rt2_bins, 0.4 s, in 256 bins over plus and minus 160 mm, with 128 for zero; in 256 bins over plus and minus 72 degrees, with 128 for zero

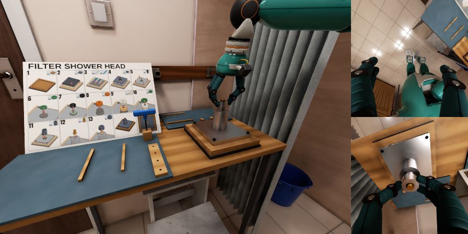R 298 -501 143, 15 -15 -98, 71 70 0, 27, tips 0 -22 146, 12 22 147, -12 22 146. L 342 184 389, 0 -7 -100, 4 -100 7, 126, tips 0 75 145, 12 -74 147, -12 -74 147. Base. Head -52 22. Camera 165 -73 251, 58 -73 -37, -78 -62 0

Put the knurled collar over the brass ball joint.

0 128 129 127 128 128 128 230 128 128 128 128 128 128 128 128 128 128 128 128 128 128 128 0 128 128 128 128 128 128 128 128 128 128 128 128 128 128
